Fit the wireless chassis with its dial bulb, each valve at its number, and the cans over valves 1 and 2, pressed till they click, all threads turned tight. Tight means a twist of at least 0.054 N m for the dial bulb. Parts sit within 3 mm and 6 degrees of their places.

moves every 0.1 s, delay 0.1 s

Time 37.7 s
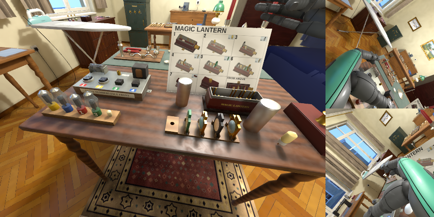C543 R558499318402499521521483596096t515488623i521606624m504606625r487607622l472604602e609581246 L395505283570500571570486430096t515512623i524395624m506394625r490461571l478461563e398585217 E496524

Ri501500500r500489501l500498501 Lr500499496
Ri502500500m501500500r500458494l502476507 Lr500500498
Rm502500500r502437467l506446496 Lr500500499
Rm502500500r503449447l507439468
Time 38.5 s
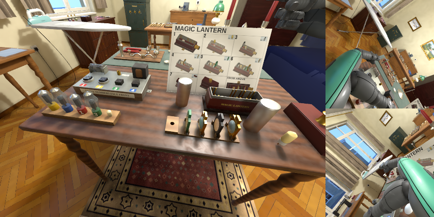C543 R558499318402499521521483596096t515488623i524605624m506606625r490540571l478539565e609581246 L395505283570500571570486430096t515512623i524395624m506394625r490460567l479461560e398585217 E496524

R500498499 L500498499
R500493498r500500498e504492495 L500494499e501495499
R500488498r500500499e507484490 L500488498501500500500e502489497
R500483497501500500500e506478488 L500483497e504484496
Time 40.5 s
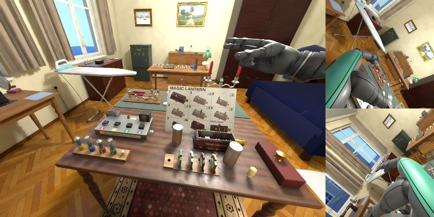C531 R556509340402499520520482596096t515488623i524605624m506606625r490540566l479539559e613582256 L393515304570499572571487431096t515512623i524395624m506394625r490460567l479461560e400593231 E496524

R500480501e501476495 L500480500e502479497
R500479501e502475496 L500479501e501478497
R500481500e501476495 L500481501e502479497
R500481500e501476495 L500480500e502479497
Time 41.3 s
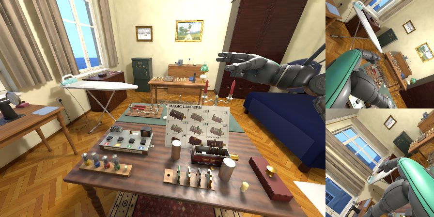C527 R556512348402499520520482596096t515488623i524605624m506606625r490540566l479539559e614582260 L393518312570499572571487431096t515512623i524395624m506394625r490460567l479461560e401595237 E496524

R500480500e503475496 L500480501e501478498
R500482500e503476494 L500481500e502479498
R500486501e502478493 L500485500e505483497
R500490501e502483494 L500490500e505487497
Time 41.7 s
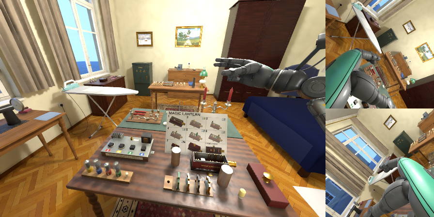C526 R555514352402499520520483597096t515488623i524605624m506606625r490540566l479539559e615581261 L392520315570500572571487431096t515512623i524395624m506394625r490460567l479461560e401596239 E496524

R500494501e503489496 L500494501e503493498
R500498501
hold
R500499500
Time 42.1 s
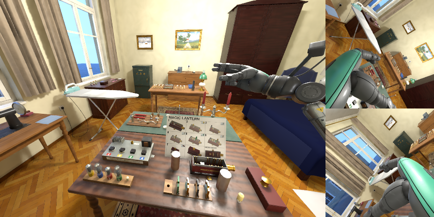C525 R555517353402499520520483597096t515488623i524605624m506606625r490540566l479539559e616581261 L392522317570499572571487431096t515512623i524395624m506394625r490460567l479461560e402598239 E496524

hold
hold
E501506
E504526
E508556
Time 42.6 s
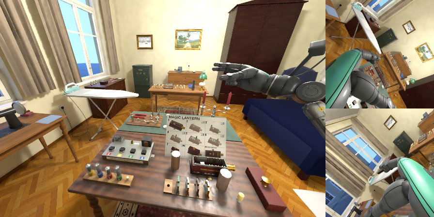C526 R555516353402499520520483597096t515488623i524605624m506606625r490540566l479539559e616581261 L392522317570499572571487431096t515512623i524395624m506394625r490460567l479461560e402597239 E496524

E512583
E513592
E511579
hold
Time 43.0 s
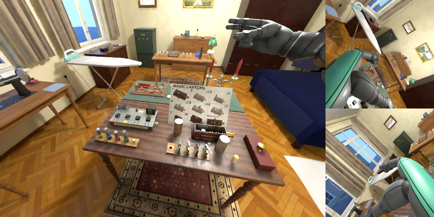C542 R561509352403499524524483596096t515488623i524605624m506606625r490540566l479539559e617574257 L397515323573499568568487428096t515512623i524395624m506394625r490460567l479461560e403590245 E499540

hold
hold
hold
hold
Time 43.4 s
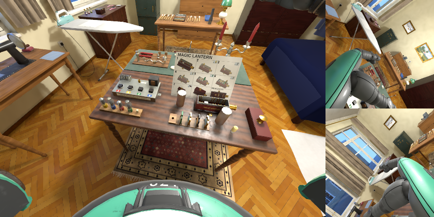C552 R564505352404499527527483595096t515488623i524605624m506606625r490540566l479539559e618570256 L399510327575499567566487426096t515512623i524395624m506394625r490460567l479461560e403586250 E500550

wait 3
R499499499499500502500
R497499499497498505500
R494499498495496509500e501499499
R491498497492494513500e502498498 L500500500
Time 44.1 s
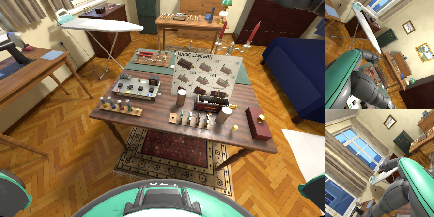C552 R564505352403496526526486595096t515488623i524605624m506606625r490540566l479539559e618570256 L399510327575499566566487426096t515512623i524395624m506394625r490460567l479461560e403586250 E500550

R489498496489492517500e501499498
R488498496486490521500e500501498
R488498496483488525500e501501498
R488498497480487529500e501501498
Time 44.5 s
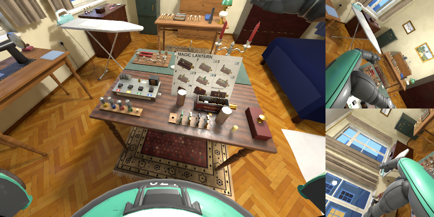C552 R559503350405476517516506599096t515488623i524605624m506606625r490540566l479539559e618570255 L399511328575499566566487426096t515512623i524395624m506394625r490460567l479461560e404586250 E500550

R488500498476485532500e501501497
R490502500472484535500e500501497
R492506503468483537500e501501496
R493510506465482540500e501501496
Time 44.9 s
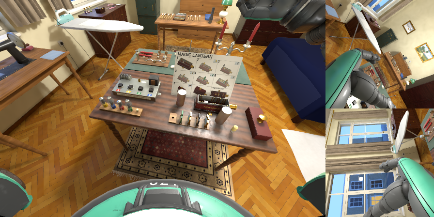C552 R555502349422438513484540590096t515488623i524605624m506606625r490540566l479539559e619570254 L399510328575499566566487426096t515512623i524395624m506394625r490460567l479461560e403586250 E500550

R494515508461481542500e501501496
R495522511458481543500e501502496
R494530513455481545500e501502496
R493537514453481546500e501501496
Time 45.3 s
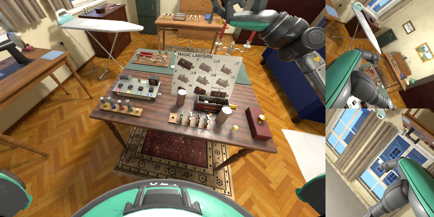C552 R554507354463416540432554550096t515488623i524605624m506606625r490540566l479539559e619571252 L399510328575499566566487426096t515512623i524395624m506394625r490460567l479461560e403586250 E500550

R492543513451482547500e501500495
R490551511449483547500
R487557507448485547500
R485561502447488547500
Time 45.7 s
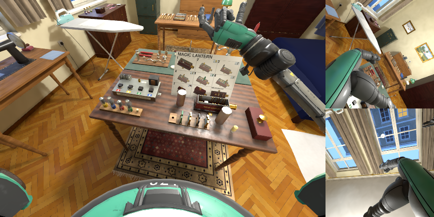C552 R552527362496451587400508500096t515488623i524605624m506606625r490540566l479539559e620571250 L399511328575499566566487426096t515512623i524395624m506394625r490460567l479461560e404586250 E500550

R483564496447490546500
R481564490448493545500e502500494
R480563484448496543500
R481560479449499541500
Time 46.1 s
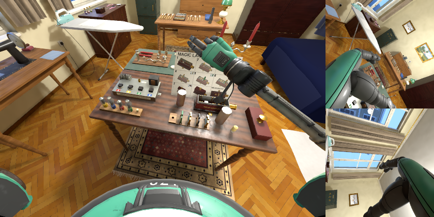C552 R544557361491524597419441507096t515488623i524605624m506606625r490540566l479539559e620572247 L399511328575499566566487426096t515512623i524395624m506394625r490460567l479461560e404586250 E500550

R480556475450501538500e502499496
R480551472452503535500e503497497
R483546471455505531500e503497497
R485542470458507527500e502499496
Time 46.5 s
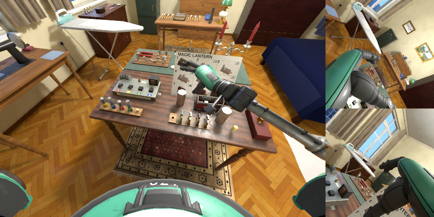C552 R534584350461570560461429559096t515488623i524605624m506606625r490540566l479539559e620572245 L399511328575499566566487426096t515512623i524395624m506394625r490460567l479461560e404586250 E500550

R486536470462508523500e502499497
R488531472466508519500e502499498
R490526475470507516500e501499498
R492521478474506513500e501499498
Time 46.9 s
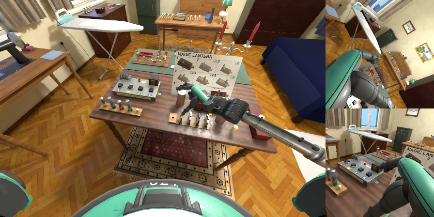C552 R527600336438575523491464593096t515488623i524605624m506606625r490540566l479539559e621572243 L399510327575499566566487426096t515512623i524395624m506394625r490460567l479461560e403586250 E500550

R494516481479506510500e501498499
R495512485484505507500
R497507490490503504500
R499503496495501502500
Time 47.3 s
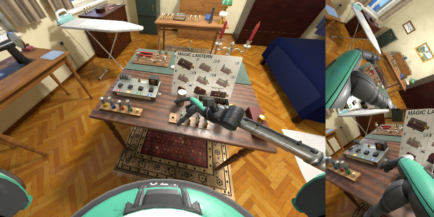C552 R524608327427568505503495600096t515488623i524605624m506606625r490540566l479539559e621572242 L399510328575499566566487426096t515512623i524395624m506394625r490460567l479461560e403586250 E500550

R500501499
hold
hold
hold
L500501501500499501500
